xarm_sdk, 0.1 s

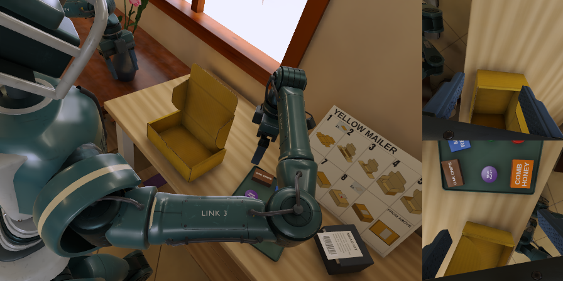R 488 -241 254, 0 -1 -100, -86 -51 1, 110. L 373 275 214, 16 -26 -95, 99 0 17, 70. Base. Camera -23 -463 773, 56 42 -71, 73 -66 18
right.set_servo_cartesian([488.2, -241.5, 254.1, 179.7, -0.6, -59.5])
right.set_gripper_position(850)
left.set_servo_cartesian([373.4, 274.7, 214.4, 170.1, 15.1, 87.5])
left.set_gripper_position(541)
base.move(0.0, 0.0, 0.0)

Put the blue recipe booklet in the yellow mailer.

right.set_servo_cartesian([502.9, -251.5, 231.1, 179.3, -2.1, -59.5])
right.set_gripper_position(765)
left.set_servo_cartesian([373.6, 274.7, 214.1, 170.1, 15.1, 87.5])
base.move(0.0, 0.1, 0.0)
